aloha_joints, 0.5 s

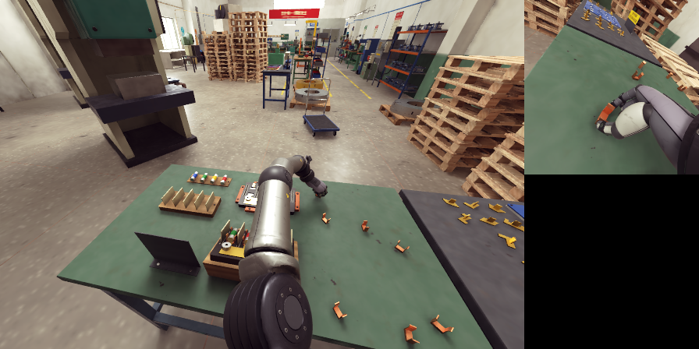R joints 130 80 -77 41 -4 -64 131, -95 -716 882, -18 -29 -94, -85 53 0, 12, tips 13 22 104, 13 56 105, 5 37 54, -8 34 49. Torso joints 770. Base. Head -80 38. Camera 64 -89 1456, 14 -77 -62, -98 -17 0
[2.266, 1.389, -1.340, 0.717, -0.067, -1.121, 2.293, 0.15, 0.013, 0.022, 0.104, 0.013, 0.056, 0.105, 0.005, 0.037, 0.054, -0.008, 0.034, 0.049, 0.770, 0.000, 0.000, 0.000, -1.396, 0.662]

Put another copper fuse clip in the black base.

[2.343, 1.075, -1.300, 1.046, -0.113, -0.976, 2.153, 0.00, 0.013, 0.033, 0.102, 0.014, 0.046, 0.102, 0.005, 0.038, 0.053, -0.008, 0.036, 0.047, 0.770, 0.000, 0.000, 0.000, -1.396, 0.662]
